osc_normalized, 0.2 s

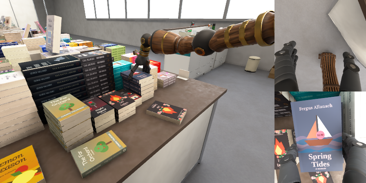R 496 -847 164, 23 -20 -95, -72 -70 -3, 119, tips 0 -73 145, 23 63 147, 0 63 147, -23 64 146. L 699 237 131, 0 0 -100, 0 -100 0, 126, tips 0 76 145, 23 -74 147, 0 -74 147, -23 -74 147. Camera 463 63 510, 4 -89 -46, -100 -4 -1

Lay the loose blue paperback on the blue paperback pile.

[0.012, 0.009, 0.008, 0.000, 0.000, 0.000, -0.95, 0.000, -0.036, -0.008, 0.000, 0.027, -0.003, 0.000, 0.030, -0.003, 0.000, 0.030, -0.003, 0.000, 0.000, 0.000, 0.000, 0.000, 0.000, -1.00, 0.000, 0.000, 0.000, 0.000, 0.000, 0.000, 0.000, 0.000, 0.000, 0.000, 0.000, 0.000]
